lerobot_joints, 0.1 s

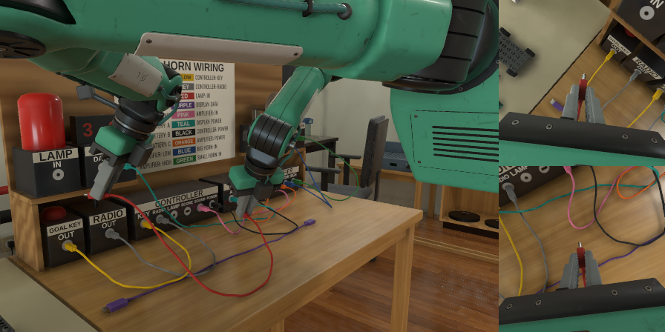R joints 93 -4 -116 103 -118 83 -50, 500 88 88, 49 -15 -86, -29 -96 1, 11. L joints 100 70 -110 124 -124 78 -90, 547 397 186, 43 26 -87, 51 -86 -1, 11. Torso joints 659. Base. Camera -100 724 359, 66 -72 -19, -74 -68 0
{"right_j1.pos": 93.3, "right_j2.pos": -3.6, "right_j3.pos": -115.9, "right_j4.pos": 102.6, "right_j5.pos": -118.2, "right_j6.pos": 82.7, "right_j7.pos": -49.6, "right_grip.pos": 10, "left_j1.pos": 100.0, "left_j2.pos": 70.1, "left_j3.pos": -110.2, "left_j4.pos": 124.0, "left_j5.pos": -124.2, "left_j6.pos": 78.2, "left_j7.pos": -89.7, "left_grip.pos": 10, "t1.pos": 659.2, "forward.pos": 0.0, "left.pos": 0.0, "turn_left.pos": 0.0}

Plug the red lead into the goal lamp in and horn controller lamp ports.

{"right_j1.pos": 93.8, "right_j2.pos": -2.9, "right_j3.pos": -116.6, "right_j4.pos": 97.1, "right_j5.pos": -119.9, "right_j6.pos": 75.0, "right_j7.pos": -62.2, "right_grip.pos": 0, "left_j1.pos": 101.5, "left_j2.pos": 70.4, "left_j3.pos": -108.6, "left_j4.pos": 120.2, "left_j5.pos": -120.4, "left_j6.pos": 73.0, "left_j7.pos": -102.8, "left_grip.pos": 0, "t1.pos": 659.2, "forward.pos": 0.0, "left.pos": 0.0, "turn_left.pos": 0.0}
